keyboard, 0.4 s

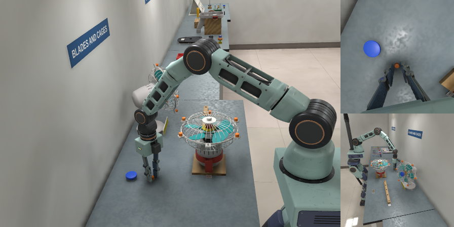R -126 838 1084, 0 100 0, 72 0 69, 25. Base. Camera 863, -3 46 89, 100 6 0

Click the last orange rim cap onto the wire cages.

> r1 x25
